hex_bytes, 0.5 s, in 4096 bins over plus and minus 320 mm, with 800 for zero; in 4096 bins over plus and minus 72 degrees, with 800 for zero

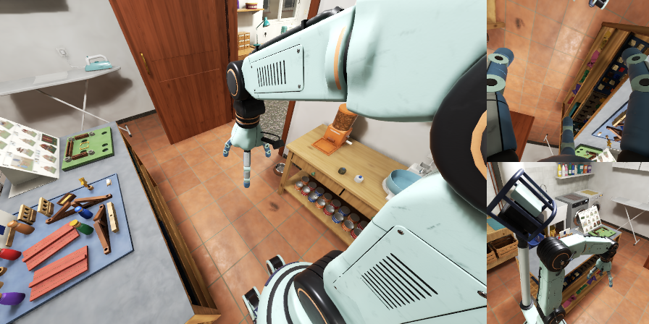R 11 378 354, 0 100 0, -87 0 -48, 142, tips 0 -82 147, 71 41 147, -71 41 147. Base. Camera 684, 0 73 69, 100 0 0

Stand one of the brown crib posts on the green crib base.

800800800800800800000800800800800800800800800800BD16929C9
